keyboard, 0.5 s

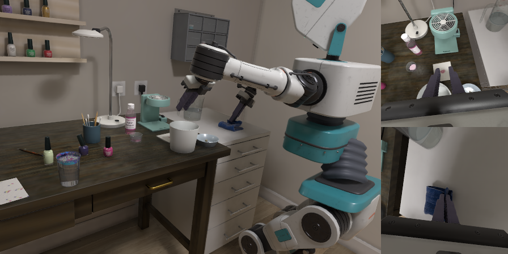R 281 428 1498, -45 87 -19, 64 47 61, 4. L -6 284 1124, -38 82 43, 75 0 66, 26. Camera 438, 3 31 95, 100 -10 0

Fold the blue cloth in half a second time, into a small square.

R> z21
